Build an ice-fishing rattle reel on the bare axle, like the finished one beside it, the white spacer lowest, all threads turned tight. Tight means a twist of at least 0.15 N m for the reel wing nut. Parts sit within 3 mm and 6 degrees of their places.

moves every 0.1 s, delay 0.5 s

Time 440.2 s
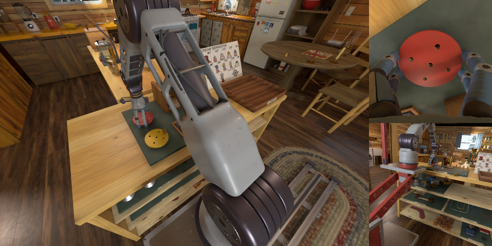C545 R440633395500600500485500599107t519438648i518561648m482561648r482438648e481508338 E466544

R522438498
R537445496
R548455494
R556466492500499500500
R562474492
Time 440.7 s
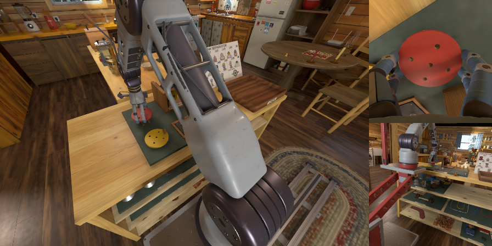C545 R440619395500600500485500599108t519438648i518561648m482562648r482438648e486499331 E466544

R565482492
R566488492
R567496492
R568502492
R565512491500499499500
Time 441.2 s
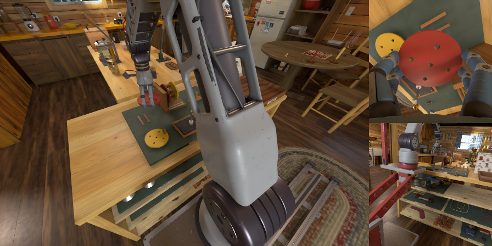C545 R462595392499600500484499599108t519438648i518561648m482562648r482438648e504484319 E466544

R560522492
R547528494
R528527497
R511519499
R503510500
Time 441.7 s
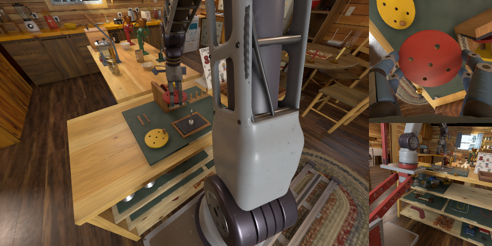C545 R496592388499600500484499599108t519438648i518561648m482562648r482438648e519477311 E466544

hold
hold
hold
hold
R495503499
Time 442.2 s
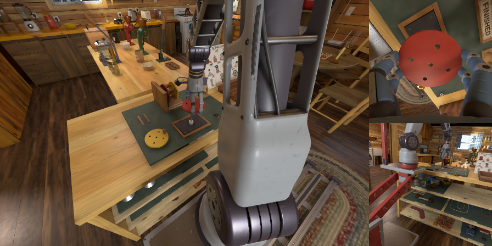C545 R512603386500600500483500599108t519438648i518561648m482562648r482438648e523479315 E466544

R491507499
R492509499
R497509500
R500509500
R500512500
R500522500
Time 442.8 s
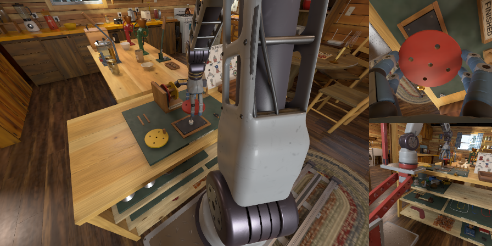C545 R510605385500600500483500599108t519438648i518561648m482562648r482438648e522479316 E466544

R500534500
R500541500
R500539500t499515502i500475502m500476502r500527502
R500529500t500505501i500492501m500492501r500509501
R500518500t500499500i500501500m500501500r500499500
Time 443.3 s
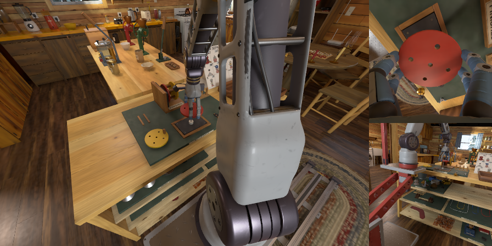C545 R510611385500600500483500599108t519438648i518561648m482562648r482438648e521481320 E466544

R500507500
R500503500
Rt500499500i500500501m500500501r500500501
Rt500497500i500502501m500502501r500498501
Rt500491499i500508500m500507500r500492500
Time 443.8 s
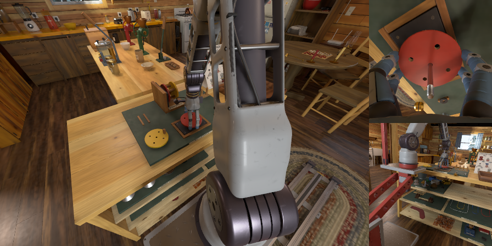C545 R510628385500600500483500599110t519437648i518563648m482563648r482437648e519488331 E466544

Rt500493499i500508499m500508499
Rr500495499
R500495500t499508500i500498499m500498499r500503499
R500487500t499512500i500493499m500493499r500507499
R505480500500501500500t500513500i500490499m500490499r500510499
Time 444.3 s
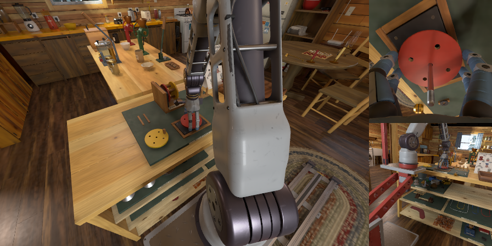C545 R510629385500600500483500599120t519432647i518567648m482567648r482432648e519488331 E466544

R514477500501504501500t500508499i500490499m500491499r500510499
R528480500503513504500t500505500i500490500m500490500r500510500
R539487499506524507500t500503500i500490500m500490500r500510500
R546496499507533510500t500504500i500489500m500489500r500511500
R547500499507536512500t500506500i500489500m500489500r500511500
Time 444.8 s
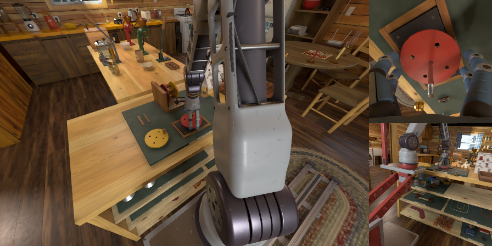C545 R510624385500600500483500599109t518439647i518565647m482565647r482435647e520486328 E466544

R547503499506537514500t500507500i500489500m500489500r500511500
R546504498505537515500t500507500i500489500m500489500r500511500
R545506499503536516500t500507500i500488500m500488500r500512500
R545507499502535517500t500508500i500488500m500488500r500512500
R545508499501535518500t500508500i500494500m500494500r500506500
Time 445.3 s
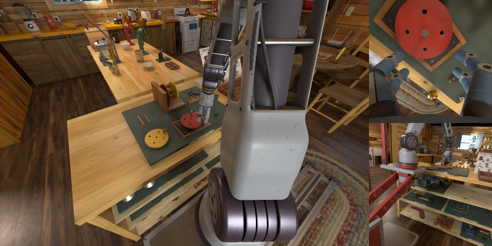C545 R528619385489599512526491596085t518447647i518549647m482549647r482451647e532481321 E466544

R544508499501535520500t500509500i500495500m500495500r500505500
R543509499500533521500t500510500i500496500m500496500r500504500
R542509499499531522500t500501500i500498500m500498500r500502500
R536508500498526519500t500506498i500488497m500487497r500512497
R526506500498519514500t500502500i500499500m500499500r500501500
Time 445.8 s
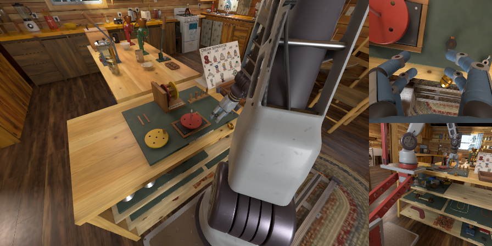C545 R551621385474592529579503561058t518459647i518533647m482533647r482467647e549483320 E466544

R514503500499511508500t500505500m500501500
Rt500504500i500496500m500497500r500504500
R501500500t500502500i500502500m500502500r500498500
hold
hold
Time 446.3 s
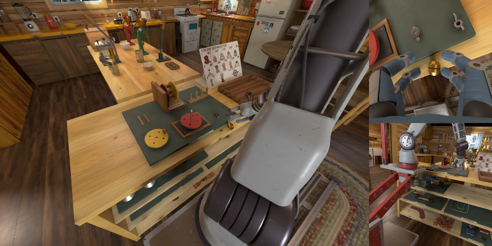C545 R569625385463582543593533517040t518469646i518525645m482524646r482475645e567490322 E466544

R497505499
R494511498
R494515498
R495515498
R495514499
